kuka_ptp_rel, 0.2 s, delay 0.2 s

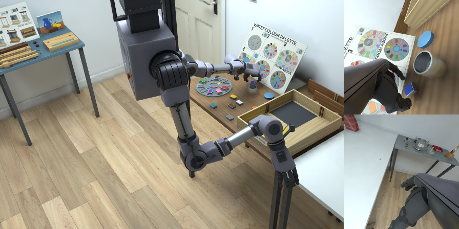R joints 1 13 107 -11 -97 96, 439 -401 129, 25 23 -94, -2 -97 -24, 96, tips 15 -12 123, 26 105 124, 5 106 125, -16 106 122, -40 102 103. L joints 30 8 46 3 -26 -30, 666 398 33, 24 38 -89, -94 32 -12, 30, tips 15 -15 124, 23 -77 126, 5 -43 74, -11 -40 66, -27 -37 59. Torso joints 634. Base. Camera -222 -1359 1307, 17 77 -61, 96 -28 -8

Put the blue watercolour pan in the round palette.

L: PTP_REL {A1 0.88, A2 -0.15, A3 -2.88, A4 0.04, A5 2.01, A6 -0.26}
L: GRIP(26.6)
L: SET_thumb({thumb_x 0.1, thumb_y -3.3, thumb_z 0.0})
L: SET_index({index_x -0.8, index_y 3.5, index_z 0.0})
